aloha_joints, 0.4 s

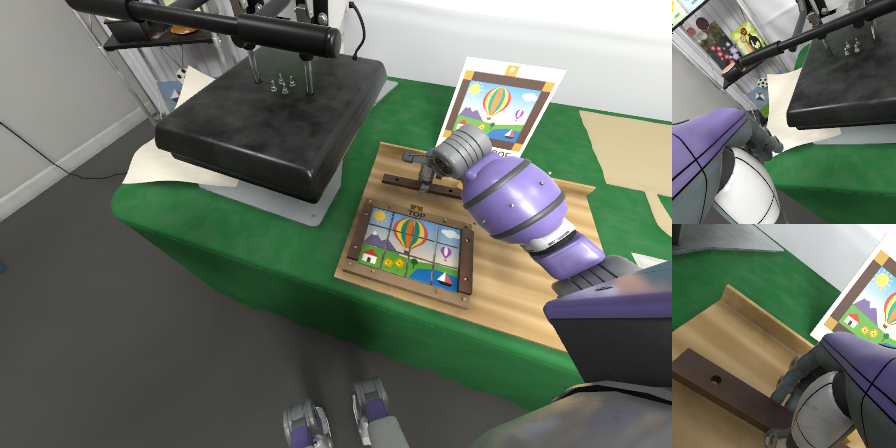R joints 39 44 -13 108 16 -83 55, 509 -362 52, 1 0 -100, 83 -56 1, 22, tips 15 28 124, 24 65 125, 7 66 125, -10 40 59. L joints 108 66 -27 138 92 -115 63, 358 239 408, 0 0 -100, -100 0 0, 96, tips 15 12 123, 21 -106 124, 4 -106 125, -13 -107 122. Torso joints 419. Base. Head -16 57. Camera 159 -20 519, 52 -15 -84, -28 -96 0
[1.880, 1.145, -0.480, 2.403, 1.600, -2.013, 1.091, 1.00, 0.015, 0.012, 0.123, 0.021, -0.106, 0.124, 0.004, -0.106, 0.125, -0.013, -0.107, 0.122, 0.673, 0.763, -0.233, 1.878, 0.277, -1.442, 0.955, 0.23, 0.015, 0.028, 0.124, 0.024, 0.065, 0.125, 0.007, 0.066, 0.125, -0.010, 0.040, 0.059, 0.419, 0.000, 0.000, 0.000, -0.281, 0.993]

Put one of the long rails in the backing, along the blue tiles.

[1.875, 1.146, -0.482, 2.405, 1.597, -2.010, 1.090, 1.00, 0.015, 0.012, 0.123, 0.021, -0.106, 0.124, 0.004, -0.106, 0.125, -0.013, -0.107, 0.122, 0.490, 0.782, -0.225, 2.153, 0.208, -1.560, 1.087, 0.08, 0.016, 0.042, 0.120, 0.023, 0.058, 0.123, 0.006, 0.060, 0.123, -0.010, 0.041, 0.057, 0.420, 0.000, 0.000, 0.000, -0.280, 0.992]
